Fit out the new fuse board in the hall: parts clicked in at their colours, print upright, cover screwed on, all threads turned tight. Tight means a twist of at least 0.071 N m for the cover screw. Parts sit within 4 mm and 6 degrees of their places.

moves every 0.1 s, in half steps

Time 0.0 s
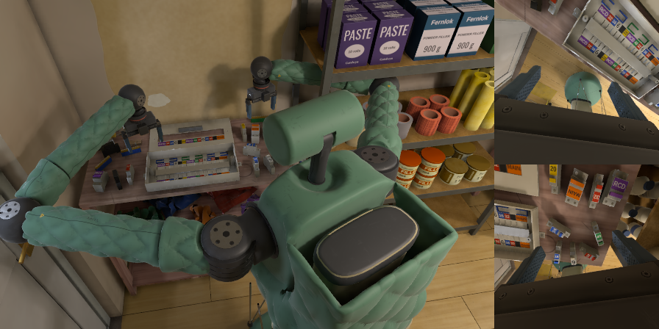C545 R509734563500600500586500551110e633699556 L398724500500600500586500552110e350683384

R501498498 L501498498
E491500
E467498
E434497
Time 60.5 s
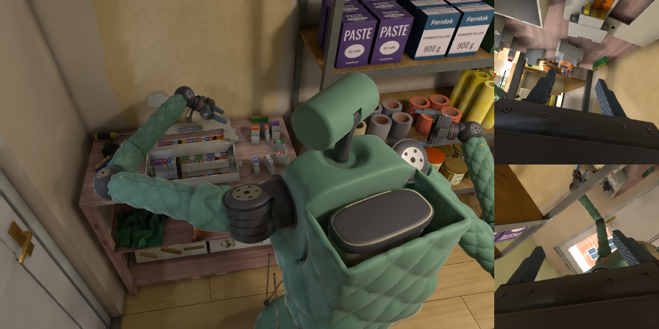C545 R649717516401495513490592463110e708770393 L467750577572566519475500597065e378722451

L498536510507498476500
L500570503503498489500e513548493
L501598499e514546497
L499608499501500499500e517550497
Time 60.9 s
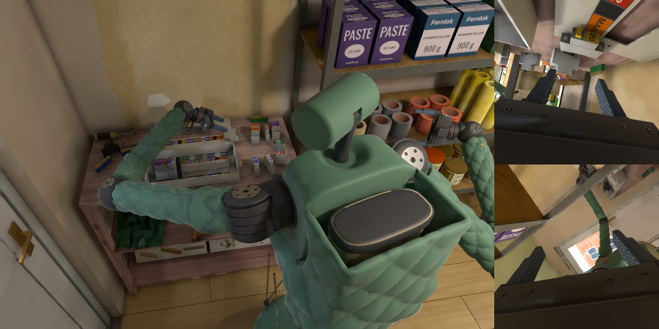C545 R649717516401495513490592463110e708770393 L467766579579557521474500596065e380732448

L500596497e518546502
L499564499
L499534496
L499516496500500500467
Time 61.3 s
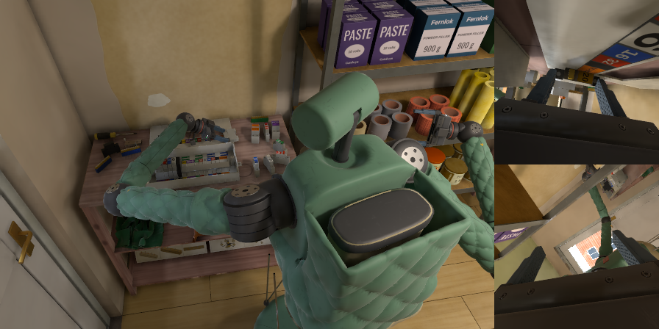C545 R649717516401495513490592463110e708770393 L467779579579557521474500597065e383740447

L499502499
hold
hold
hold
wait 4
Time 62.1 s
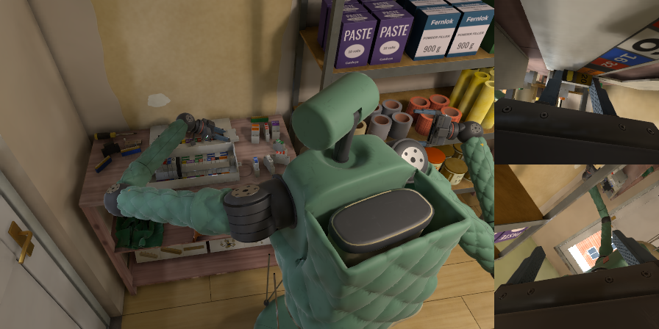C545 R649717516401495513490592463110e708770393 L467780579579557521474500597044e383740447

hold
L497496494
hold
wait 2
L499478499
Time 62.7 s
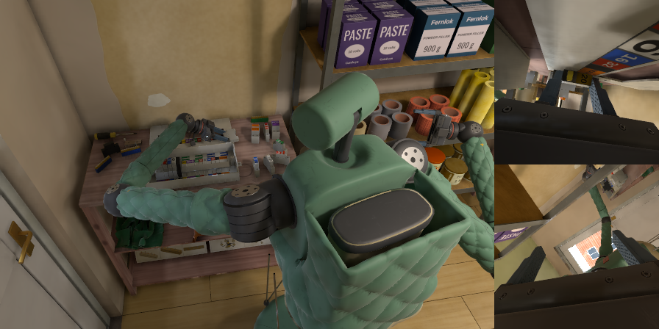C545 R649717516401495513490592463110e708770393 L466779578579557521474500597044e383740447

L499456499
L499418499
L500390497e487454510
L501380496500500500500e486446511
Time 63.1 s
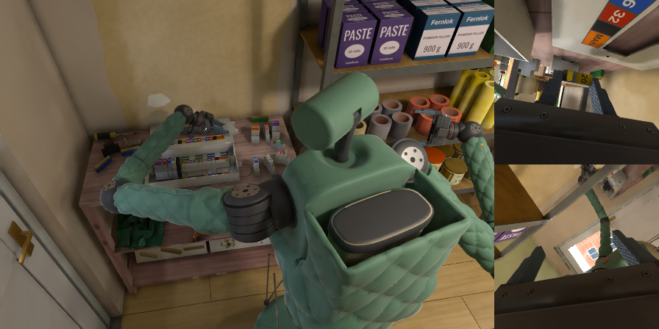C545 R649717516401495513490592463110e708770393 L466765578579557521474500597044e381734448

L503396494499502504500
L510434487497504514500
L516464482494508525500
L526490472491514537500
